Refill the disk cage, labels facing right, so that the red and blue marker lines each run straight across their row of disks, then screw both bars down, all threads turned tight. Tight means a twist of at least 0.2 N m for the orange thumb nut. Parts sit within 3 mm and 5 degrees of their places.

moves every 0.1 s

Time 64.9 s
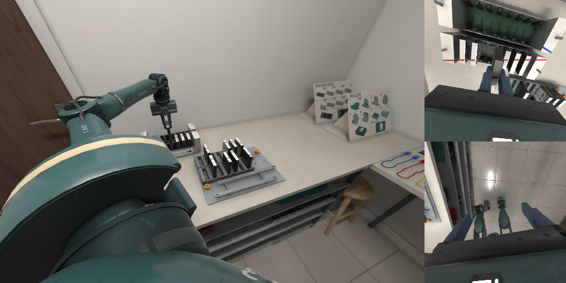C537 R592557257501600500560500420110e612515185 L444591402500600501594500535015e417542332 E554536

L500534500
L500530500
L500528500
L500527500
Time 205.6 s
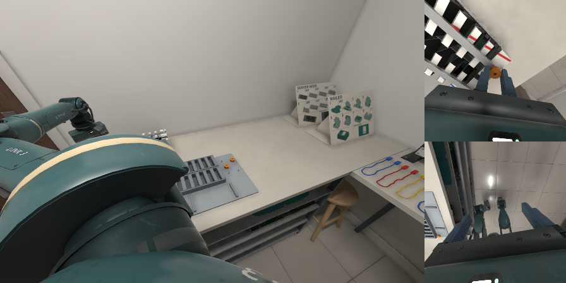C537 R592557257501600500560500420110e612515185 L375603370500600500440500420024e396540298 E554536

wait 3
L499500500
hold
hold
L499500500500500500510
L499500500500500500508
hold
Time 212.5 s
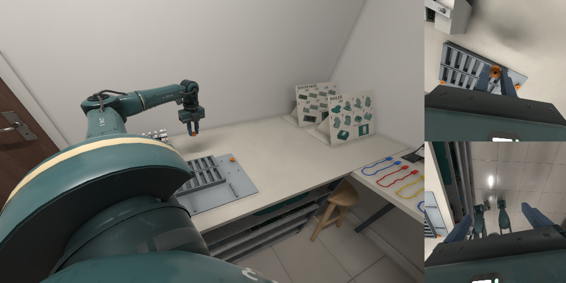C537 R592557257501600500560500420110e612515185 L475594396501600500578500563023e426540339 E554536

L464500519500456501500
L464500519500456501500
L464501518500456500500
L463500518500455500500
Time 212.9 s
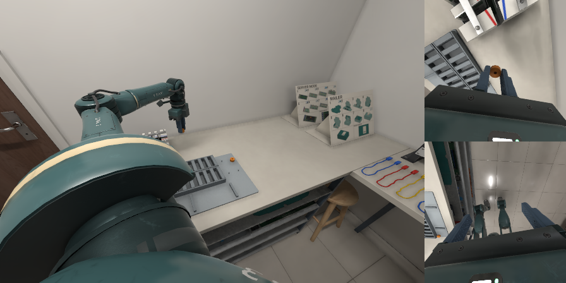C537 R592557257501600500560500420110e612515185 L459594404501600499523500597023e423539337 E554536

L463500518500455501500
L464500518500455501500
L464500519501456500500
L464500519501456500500
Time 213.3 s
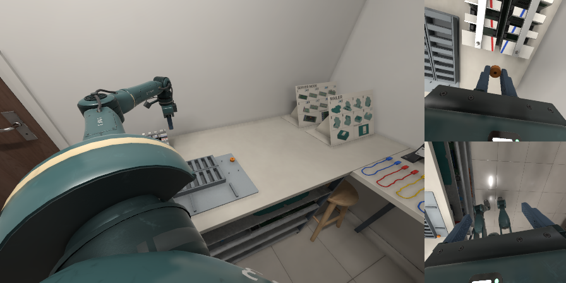C537 R592557257501600500560500420110e612515185 L445594411501600500464501593023e424539338 E554536

L466502517500458501500
L469504516500462501500
L478507511500473500500
L488509506501485500500
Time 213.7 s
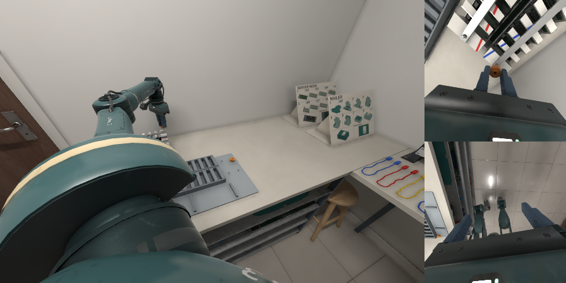C537 R592557257501600500560500420110e612515185 L432596417501600499421501561023e430541342 E554536

L495507503501494501500
hold
hold
hold
hold
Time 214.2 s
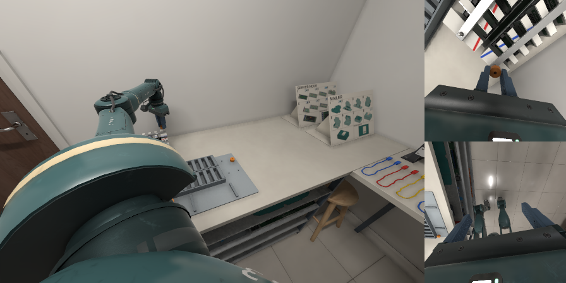C537 R592557257501600500560500420110e612515185 L431598418500600500418500557023e431541342 E554536

hold
L500499500
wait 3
L501501500
L501503500
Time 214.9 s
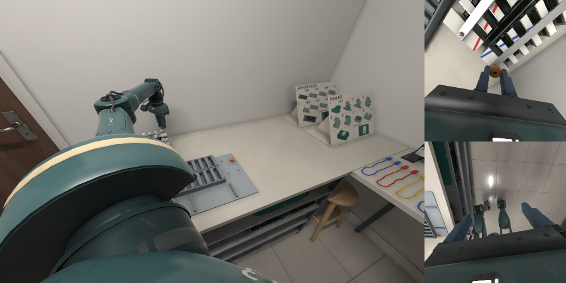C537 R592557257501600500560500420110e612515185 L431598418500600500418500557023e431541342 E554536

L501504500
L501504500
L501503500499506500500
L501503500499512500500
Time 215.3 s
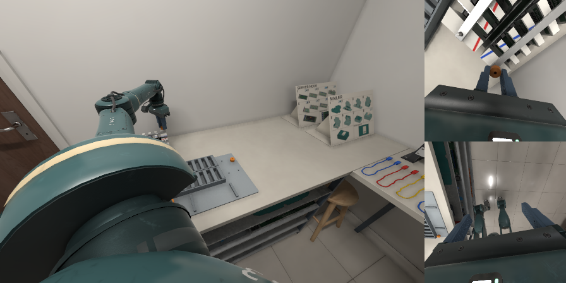C537 R592557257501600500560500420110e612515185 L431599418500600500420500560023e431542343 E554536

L500503500500515500500
L500503501501515500500
L500502501500505500500
L500501500500494500500
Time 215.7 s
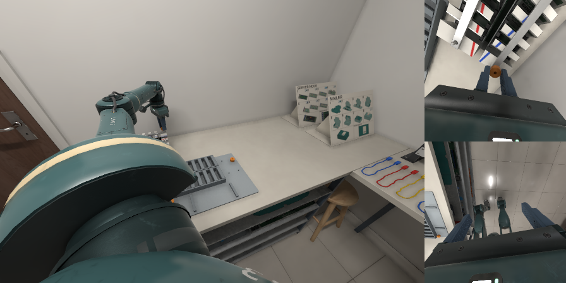C537 R592557257501600500560500420110e612515185 L431600418500600500431500573023e432542343 E554536

L500501500500493500500
hold
hold
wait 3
L500501500
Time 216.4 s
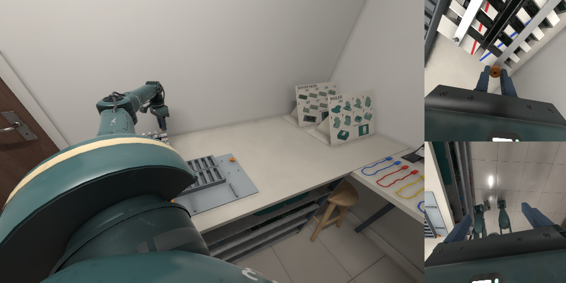C537 R592557257501600500560500420110e612515185 L431601418500600500426500568023e431542343 E554536

hold
hold
hold
L500503500500492500500
L500505499500489500500
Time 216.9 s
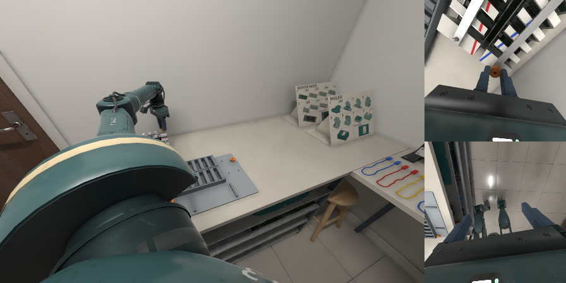C537 R592557257501600500560500420110e612515185 L431601418500600500425500567023e431542343 E554536

L500504499500512500500
L500504500500539500500
L500504500500552500500
L500504500500555500500
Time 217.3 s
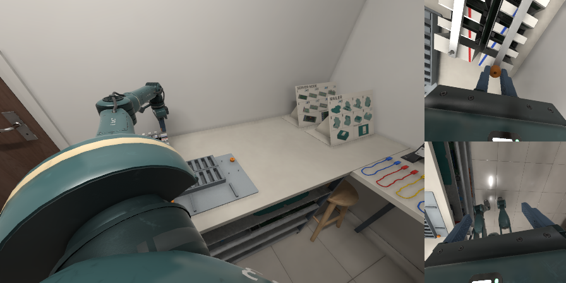C537 R592557257501600500560500420110e612515185 L431602418500600500448500585023e431542343 E554536

L500504500500556500500
L500503500500555500500
L500503500500556501500
L500503500500555501500
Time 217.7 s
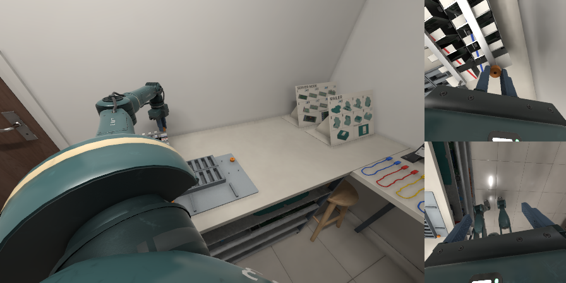C537 R592557257500600500560500420110e612515185 L431602418500600500536500593023e431542343 E554536

L500503500500555500500
L500503500500555500500
L500503500500556500500
L500503500500556500500
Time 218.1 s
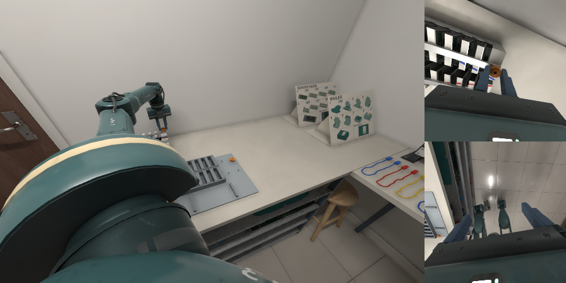C537 R592557257500600500560500420110e612515185 L431602418500600500588500547023e431542343 E554536

L500503500500556500500
L500503500500556500500
L500503500500555501500
L500503500500555501500
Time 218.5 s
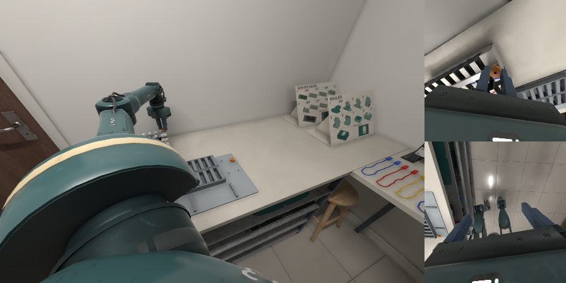C537 R592557257501600500560500420110e612515185 L431602418500600500594500467023e431542343 E554536

L500503500500555500500
L500503500499555500500
L500503500500556500500
L500503500500556500500
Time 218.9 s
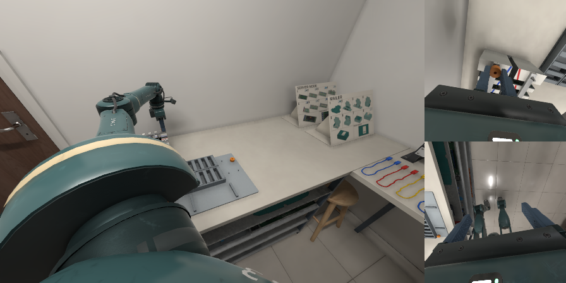C537 R592557257501600500560500420110e612515185 L431602418501600500532500405023e431542343 E554536

L500503500500555501500
L500503500500556501500
L500503500500555500500
L500503500499555500500
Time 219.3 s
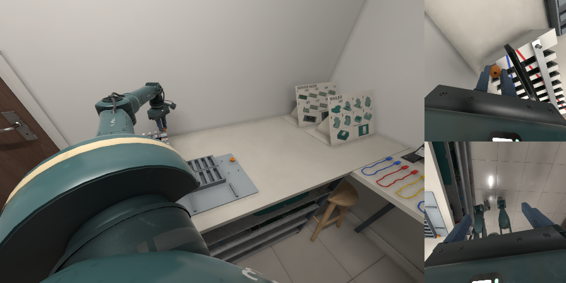C537 R592557257501600500560500420110e612515185 L431602418501600500452501412023e431542343 E554536

L500503500500555501500
L500503500500552500500
L500503500499533500500
L500503500499512500510
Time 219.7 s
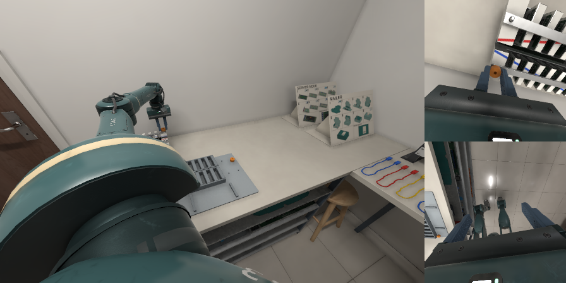C537 R592557257501600500560500420110e612515185 L431602418500600500408500461023e431543343 E554536

L500503500500503500508
hold
hold
L500499499500496500500
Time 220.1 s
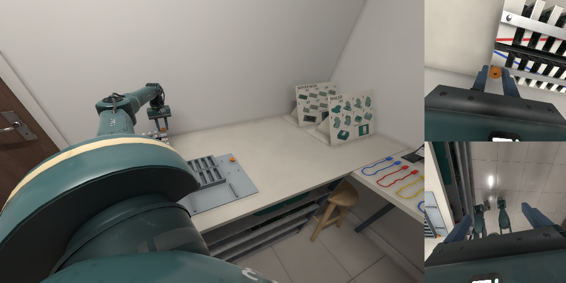C537 R592557257501600500560500420110e612515185 L431603418500600500407500463031e431543342 E554536

L500499500500477500500
L500500500499458500500
L500500500499449500500
L500500500500447500500
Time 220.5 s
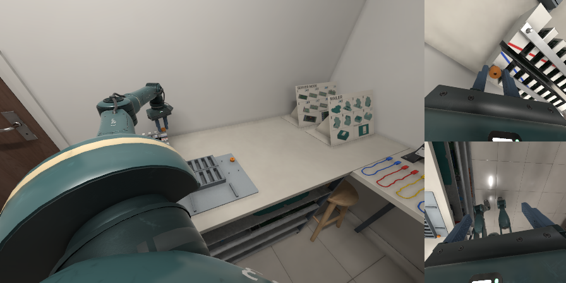C537 R592557257501600500560500420110e612515185 L431603418500600499438500422031e431543343 E554536

L500500500500446500500
L500500500500446500500
L501500500500446500500
L500500500500446500500
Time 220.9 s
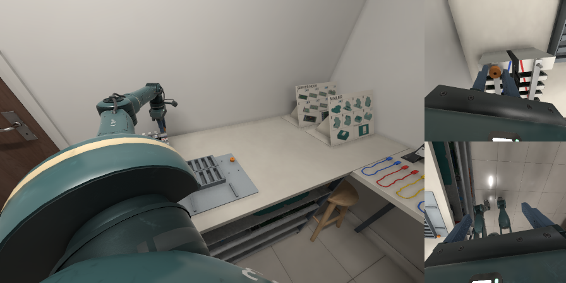C537 R592557257501600500560500420110e612515185 L431603418500600499514499401031e431543343 E554536

L500500500500447500500
L500500500500446500500
L500500500500446500500
L500500500500446500500
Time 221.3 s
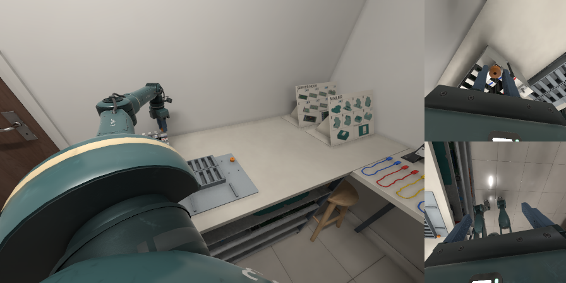C537 R592557257501600500560500420110e612515185 L431603418500600500575499434031e431543343 E554536

L500500500500446500500
L500500500500446500500
L500500500500446500500
L500500500500447500500
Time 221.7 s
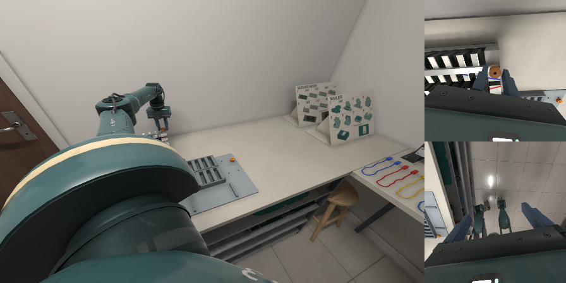C537 R592557257501600500560500420110e612515185 L431603418501600500598499518031e431543342 E554536

L500500500500446500500
L500500500500447500500
L500500500500447500500
L500500500499446500500
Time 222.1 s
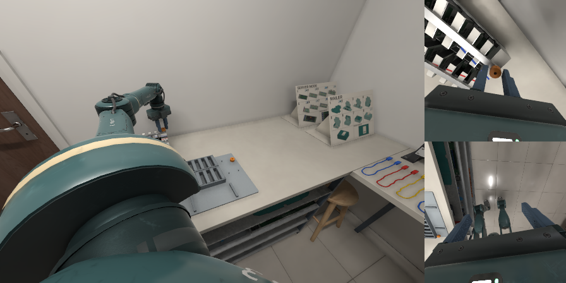C537 R592557257501600500560500420110e612515185 L431603418500600500563500577031e431543342 E554536

L500500500499447500500
L500501500500446500500
L500501500500446500500
L500500500500447500500
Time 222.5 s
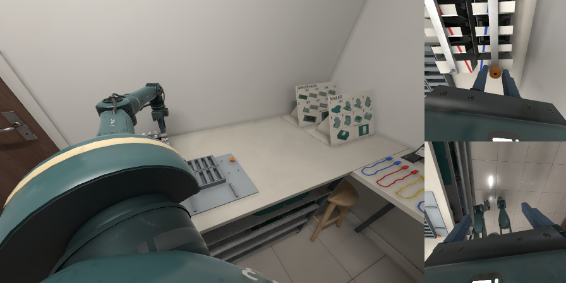C537 R592557257501600500560500420110e612515185 L431603418500600500479500598031e431543343 E554536

L500500500500446500500
L500500500500449500500
L500500500500468500500
hold
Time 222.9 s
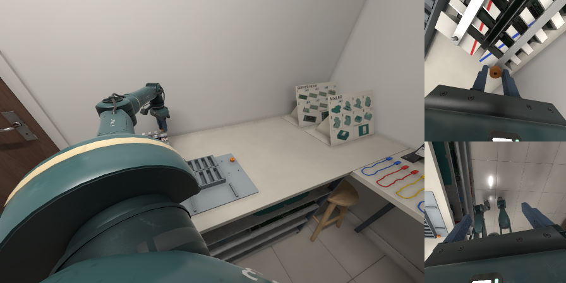C537 R592557257501600500560500420110e612515185 L431603418500600500424500565031e431543342 E554536

L500500500
L500500500500500500500
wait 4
L500499500
Le502498500
hold
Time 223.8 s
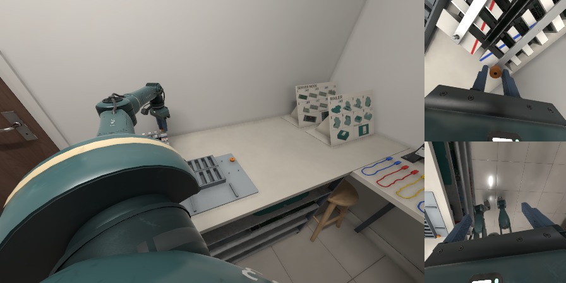C537 R592557257501600500560500420110e612515185 L431603418500600500421500562031e431543343 E554536

hold
hold
L500500500500500500469
hold
hold
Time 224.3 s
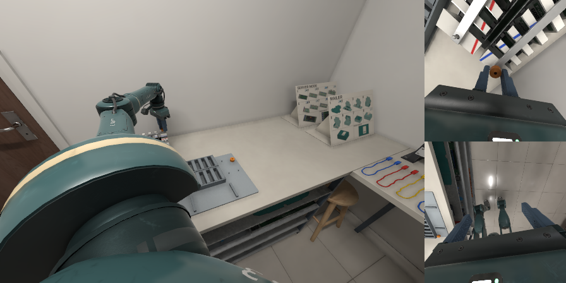C537 R592557257501600500560500420110e612515185 L431602418500600500421500562024e431543343 E554536

hold
L500500500500504500500
L500500500500522500500
L500500500500542500500
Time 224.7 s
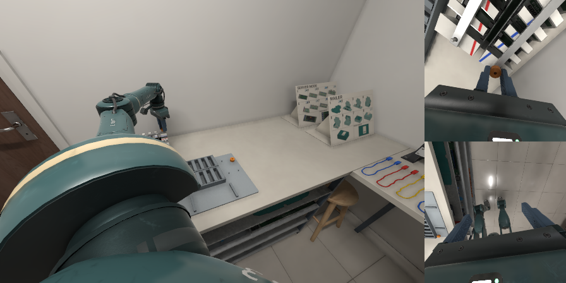C537 R592557257501600500560500420110e612515185 L431602418500600500431500572023e431543343 E554536

L500500500500552500500
L500500500500554500500
L500500500500554500500
L500500500500554500500
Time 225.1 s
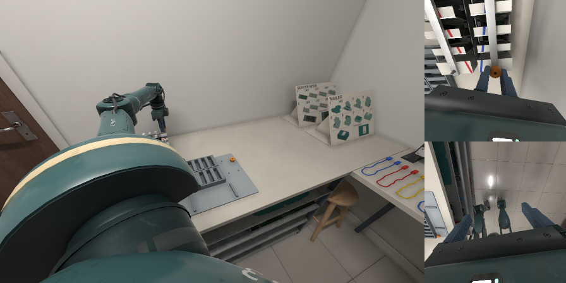C537 R592557257501600500560500420110e612515185 L431602418500600500503500600023e431543343 E554536

L500500500500554500500
L500500500500553500500
L500500500500554500500
L500500501500553500500
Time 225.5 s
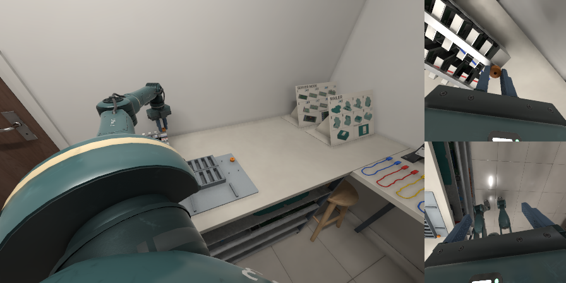C537 R592557257501600500560500420110e612515185 L431602418500600499567500575023e431543343 E554536

L500500501500554500500
L500499501501554500500
L500499501501554500500
L500499501500554500500
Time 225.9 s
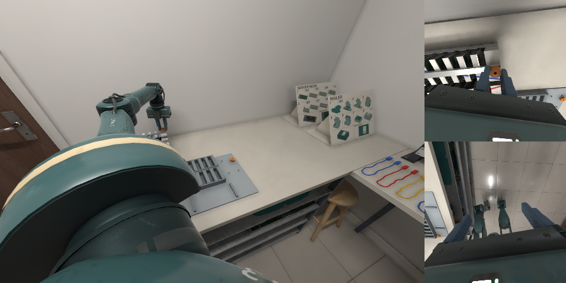C537 R592557257501600500560500420110e612515185 L431603418500600499600500504023e431543343 E554536

L500499501500554500500
L500499501501555500500
L501499501501554500500
L501499501500553499500
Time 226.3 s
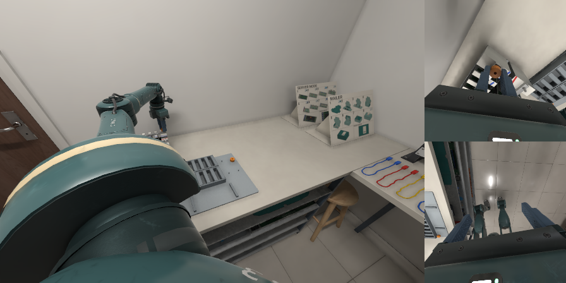C537 R592557257501600500560500420110e612515185 L431603418500600499564500423023e431543343 E554536

L501499501500554499500
L501499500501554500500
L501499500500554500500
L501499500500554500500
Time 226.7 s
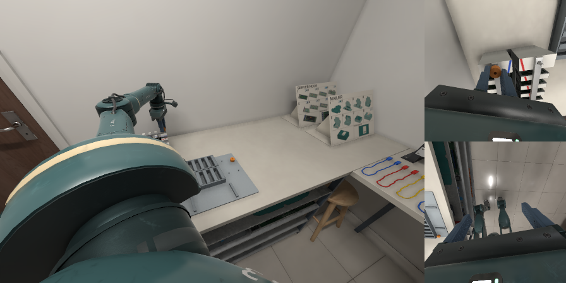C537 R592557257501600500560500420110e612515185 L431603418500600499489499401023e431543343 E554536

L501499500500554499500
L501499500500555499500
L501499500500554500500
L501499500500550500500
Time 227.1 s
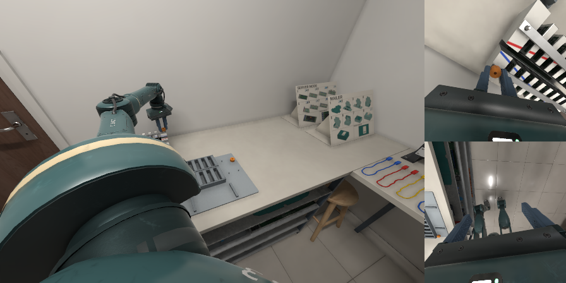C537 R592557257501600500560500420110e612515185 L431603418500600500420500440023e431543343 E554536

L501499500500531500500
L501499500500512500510
L501499500500502500508
hold
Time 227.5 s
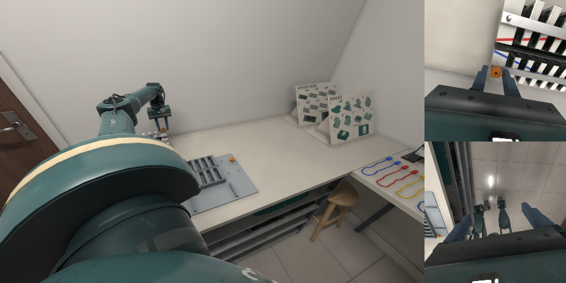C537 R592557257501600500560500420110e612515185 L431602418500600500407500464031e431543343 E554536

hold
L499500500500496500500
L499500500500477500500
L500500500500458500500
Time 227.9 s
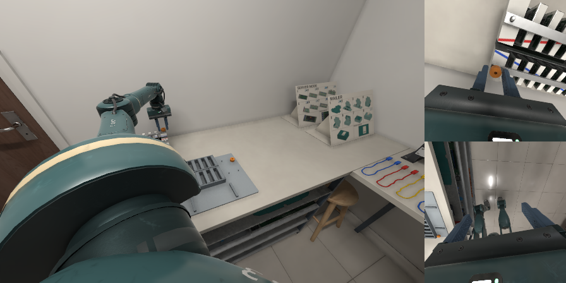C537 R592557257501600500560500420110e612515185 L431602418500600500413500451031e431543343 E554536

L500500500500448500500
L500500500500447500500
L500500499500446500500
L500500499500446500500
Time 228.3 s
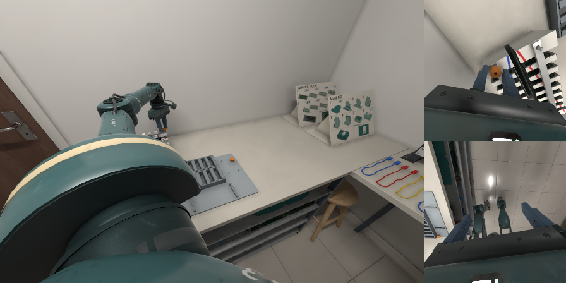C537 R592557257501600500560500420110e612515185 L431602418500600499474500404031e431543343 E554536

L499500500500447500500
L500500501500446500500
L501500500500446500500
L500500500500446500500
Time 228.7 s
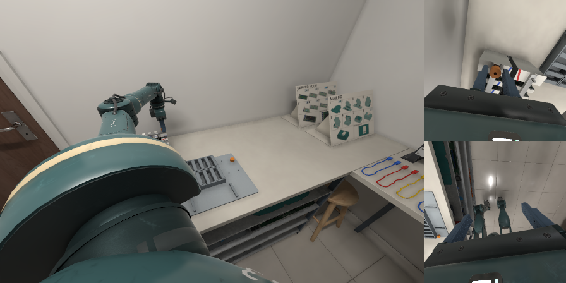C537 R592557257501600500560500420110e612515185 L431602418500600499542499409031e431544343 E554536

L499500500500447500500
L500500500500446500500
L500500500500446500500
L500500500500447500500
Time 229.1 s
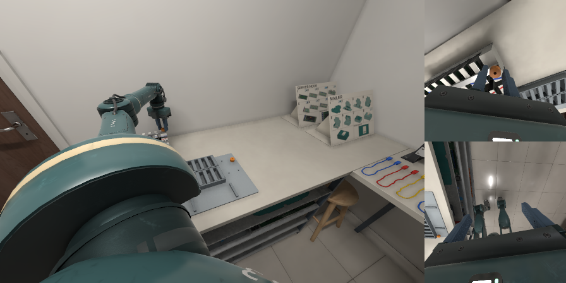C537 R592557257501600500560500420110e612515185 L431602418500600499597499477031e431544343 E554536

L500500500500446500500
L500500500500447500500
L500500500500446500500
L500500500500446500500
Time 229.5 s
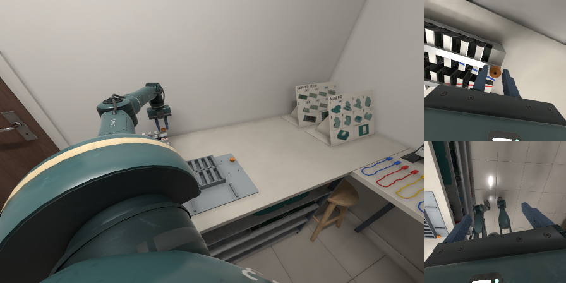C537 R592557257501600500560500420110e612515185 L431602418501600500584500554031e431544343 E554536

L500500500500446500500
L500500500500447500500
L500500500500447500500
L500500500500446500500
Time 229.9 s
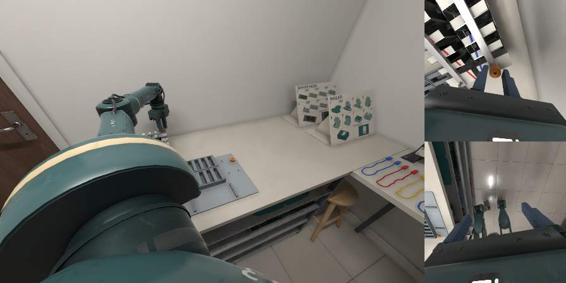C537 R592557257501600500560500420110e612515185 L431602418501600500519500598031e431543342 E554536

L500500500500446500500
L500500500500446500500
L500500500499446500500
L500500500499450500500
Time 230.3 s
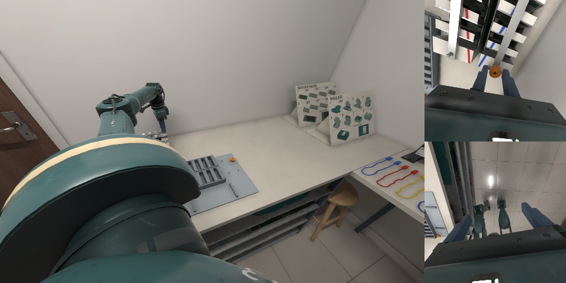C537 R592557257501600500560500420110e612515185 L431602418500600500443500582031e431544343 E554536

L500500500500468500500
hold
L500500500500498500500
hold
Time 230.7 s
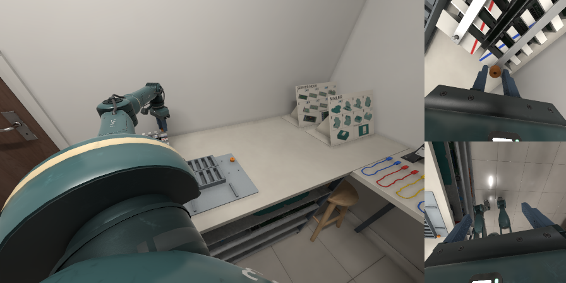C537 R592557257501600500560500420110e612515185 L431602418500600500422500562031e431544343 E554536

hold
L500501499
L500501499500501500469
L499501499
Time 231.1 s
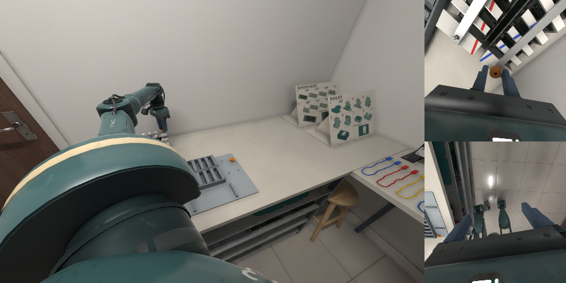C537 R592557257501600500560500420110e612515185 L431603418500600499422501562030e431544343 E554536

hold
hold
L500500500500503500500
L500500500500522500500
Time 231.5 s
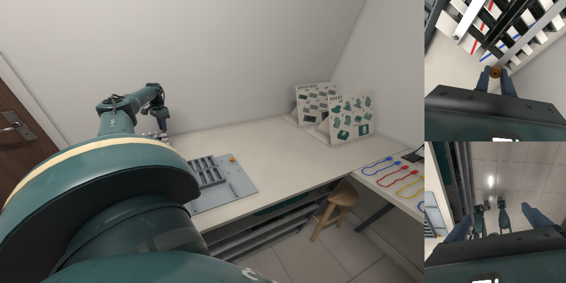C537 R592557257501600500560500420110e612515185 L431603418500600500422500563023e431544342 E554536

L500500500500543500500
L500500500500552500500
L500500500500553500500
L500500500500554500500
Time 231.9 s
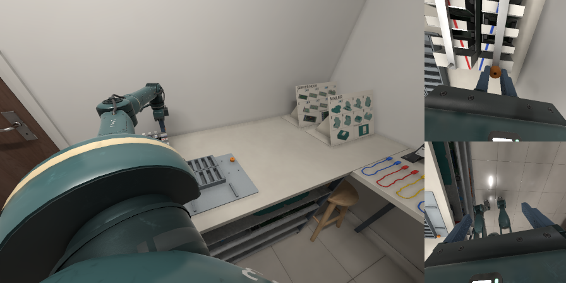C537 R592557257501600500560500420110e612515185 L431603418500600500483500599023e431544343 E554536

L500500499500554500500
L500500499500553500500
L500500499500553500500
L500500500500554500500
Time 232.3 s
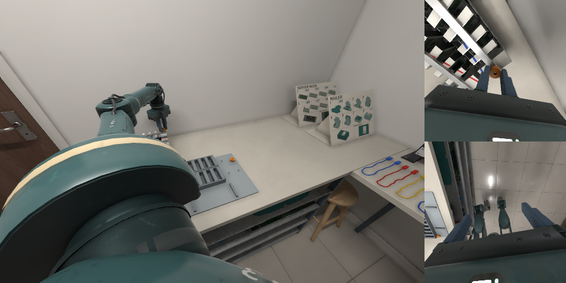C537 R592557257501600500560500420110e612515185 L431603417500600500559500580023e431544342 E554536

L500500500500553500500
L500500499500553500500
L500500499500554500500
L500500499500554500500
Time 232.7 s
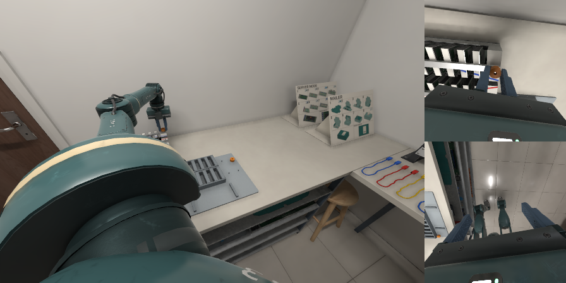C537 R592557257501600500560500420110e612515185 L431603417500600500599500513023e431544342 E554536

L500500499500554500500
L500500499500554500500
L500500499500554500500
L500500499500554500500
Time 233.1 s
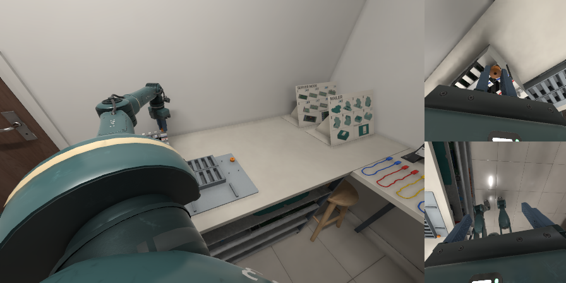C537 R592557257501600500560500420110e612515185 L431603417501600500584499445023e431544342 E554536

L500500499500553500500
L500500499500554500500
L500500499500554500500
L500500499500554500500
